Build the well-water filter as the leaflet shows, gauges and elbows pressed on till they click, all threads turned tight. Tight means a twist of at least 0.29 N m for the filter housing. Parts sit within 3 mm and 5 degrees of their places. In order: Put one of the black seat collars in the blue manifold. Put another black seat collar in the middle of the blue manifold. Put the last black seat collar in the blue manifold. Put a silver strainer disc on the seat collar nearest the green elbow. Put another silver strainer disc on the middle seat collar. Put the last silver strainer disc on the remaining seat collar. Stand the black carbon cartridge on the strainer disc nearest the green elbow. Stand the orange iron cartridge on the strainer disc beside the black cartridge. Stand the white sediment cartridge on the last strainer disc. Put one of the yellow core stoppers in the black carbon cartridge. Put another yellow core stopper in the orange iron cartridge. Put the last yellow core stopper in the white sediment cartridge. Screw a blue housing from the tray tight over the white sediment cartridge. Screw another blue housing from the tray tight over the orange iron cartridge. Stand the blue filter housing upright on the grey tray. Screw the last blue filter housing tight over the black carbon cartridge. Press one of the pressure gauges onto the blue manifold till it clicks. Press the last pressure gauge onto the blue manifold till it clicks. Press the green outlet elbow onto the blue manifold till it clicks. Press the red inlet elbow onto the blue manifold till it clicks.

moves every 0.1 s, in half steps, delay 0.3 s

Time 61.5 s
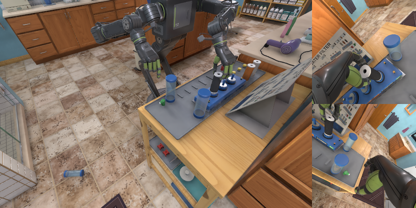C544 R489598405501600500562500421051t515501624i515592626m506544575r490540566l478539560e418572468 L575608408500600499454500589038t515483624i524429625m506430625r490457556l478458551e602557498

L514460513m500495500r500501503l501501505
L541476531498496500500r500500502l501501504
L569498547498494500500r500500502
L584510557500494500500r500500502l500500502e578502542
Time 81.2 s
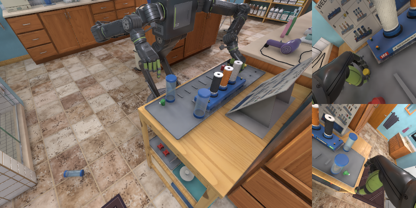C544 R489598405501600500562500421051t515501624i515592626m506544575r490540566l478539560e418571468 L630644472503600496438505578018t515472624i524440625m507439625r490460565l479461559e650572557

L463420460500504500500r500500497l501499498e490462453
L461418458500504500500r500500497l500500498e488454450
L460418456500504500500
L460418456500504500500m500504499r500499497l500500498
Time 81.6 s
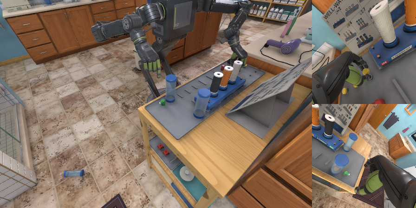C544 R489597405501600500562500421051t515501624i515592626m506544575r490540566l478539560e418571468 L625629466503600496439505579017t515471624i524439626m506440625r490460561l479460555e650565550

L461418458
L458420457500504500500
L453432450500506500500r499499499l500499499e465458443
L447450443500506500500
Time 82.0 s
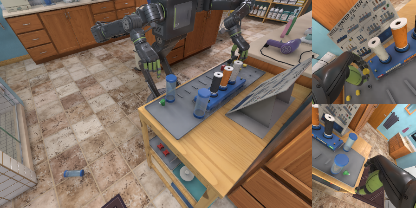C544 R489597405501600500562500421051t515501624i515592626m506544575r490540566l478539560e418572468 L615609455502600496442505581017t515471624i524439626m506440625r490459557l479460552e645556539

L441472434500504500500
L435490429500504500500r500498499
L435498428498506500500
L435498429498506500500e432498434
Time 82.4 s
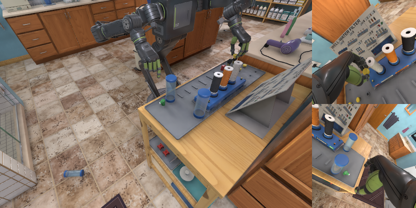C544 R489597405501600500562500421051t515501624i515592626m506544575r490540566l478539560e418571468 L603598441502600497445504583017t515471624i524439626m506440625r490458557l478459551e636550525

L435498429498506500500
L435496429498506499500
L438498433498506499500
L443498438498506500500
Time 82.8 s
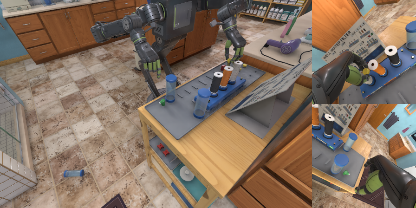C544 R489598405501600500562500421051t515501624i515592626m506544575r490540566l478539560e418571468 L590598427502600497448504585017t515471624i524439626m506440625r490457556l478458551e621550510

L457498453498504500500
L472498470
L486498487
L498498499498502500500
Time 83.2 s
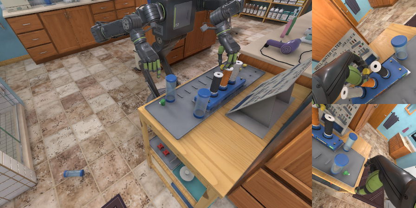C544 R489598405501600500562500421051t515501624i515592626m506544575r490540566l478539560e418571468 L577598412502600497452503588017t515471624i524439626m506440625r490457556l478458551e605552500

hold
L503498503498500500500
hold
hold
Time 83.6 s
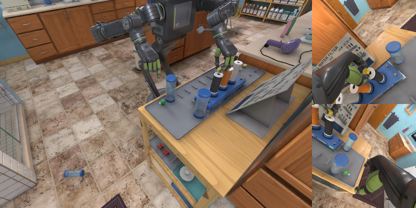C544 R489597405501600500562500421051t515501624i515592626m506544575r490540566l478539560e418571468 L574598408502600496453504588017t515471624i524439626m506440625r490457556l478458551e602553499

hold
L499506502
L498514500
L500518500e493504498
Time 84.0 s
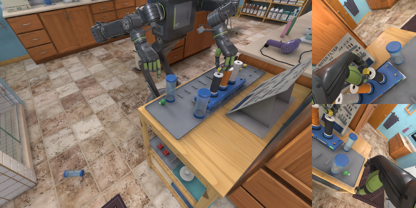C544 R489598405501600500562500421051t515501624i515592626m506544575r490540566l478539560e418571468 L574598408502600496453505588017t515471624i524439626m506440625r490457556l478458551e602553499

L500516502
hold
L499502504
hold
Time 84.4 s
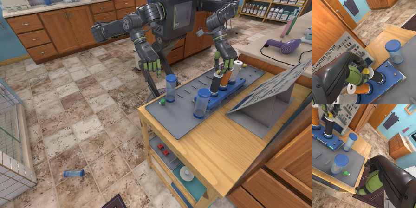C544 R489597405501600500562499421051t515501624i515592626m506544575r490540566l478539560e418571468 L574602408502600496453505588017t515471624i524439626m506440625r490457556l478458551e602554499

Lt500489497
Lt500492498i499505498
Lt500497500i500502500m500501500
L500498502500502502500t500501500i500499500m500499500
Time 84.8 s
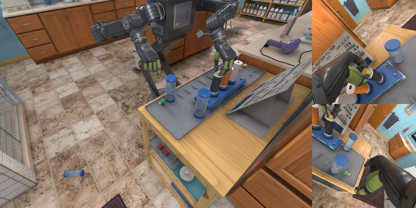C544 R489597405501600500562500421051t515501624i515592626m506544575r490540566l478539560e418571468 L574603408502600496453505588017t515471624i524439626m506439625r490457556l478458551e602554499

Lt500503500i500497500m500497500
Lt500505500i500495500m500495500
L501494504t501515500i500483500m500483500r500502503l500501502
L501490506t501515500i500486500m500486500r500503504l500502505
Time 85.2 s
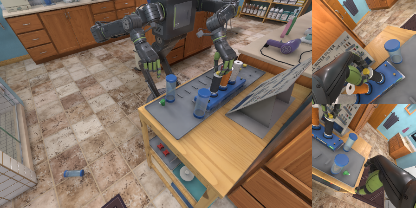C544 R489598405501600500562500421051t515501624i515592626m506544575r490540566l478539560e418571468 L574603408501600496453504588021t514473624i524438626m506438625r490457556l478458551e602554499

L506474509t501506500r500502507l500501504
L515462519t500499500i500498499
L538474544498498499500r500501503l501500502
L562494567500496500500r500500502
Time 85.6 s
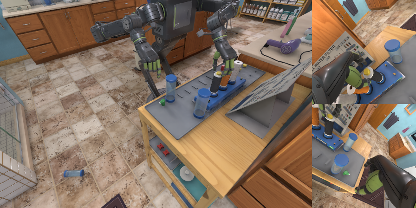C544 R489598405501600500562500421051t515501624i515592626m506544575r490540566l478539560e418571468 L575599409501600496454504588049t515486624i524422626m506422625r490460562l478460556e603553499

L575504578500494500500r500500502l500500502e585494551
L575506580500494500500l500500502e580494557
L573506581502494500500i500501500r500500501e575498562
L573506581502494500500r500500501e570498567
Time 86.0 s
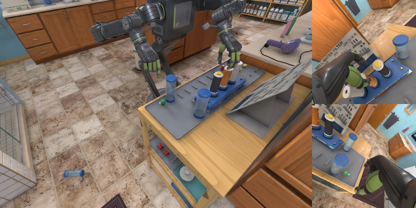C544 R489598405501600500562500421051t515501624i515592626m506544575r490540566l478539560e418571468 L588598423502600495451505587047t515484624i524422625m506422625r490460565l478460558e619551508

L573506581502494500500
L573508581502494500500l501501501
L571518579
L570532575502496501500e548516579
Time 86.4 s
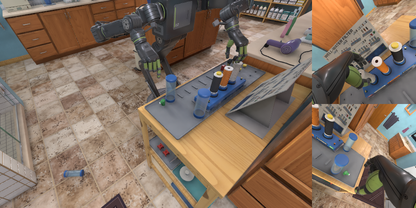C544 R489598405501600500562500421051t515501624i515592626m506544575r490540566l478539560e418572468 L604600440502600495447505584047t515484624i524423625m506422625r490460566l478460559e635551523

L565548571502494501500e539520573
L560556568500494500500e532526570
L559560564500496500500
L561562565500496500500
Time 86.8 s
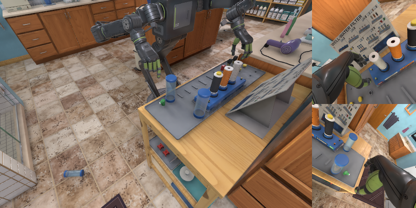C544 R489597405501600500562499421051t515501624i515592626m506544575r490540566l478539560e418571468 L618607455502600496444504583047t515484624i524423625m506422625r490460566l479461560e646555541

L561560565500496500500
L559558566500496500500
L557556562500494500500e509516572
L554554559
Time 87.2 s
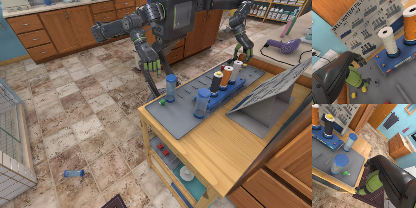C544 R489597405501600500562500421051t515501624i515592626m506544575r490540566l478539560e418571468 L633622471502600496441505581047t515484624i524423625m506422625r490460566l479461560e652562558

L542540545501496498500
L529526532
L515514517
hold
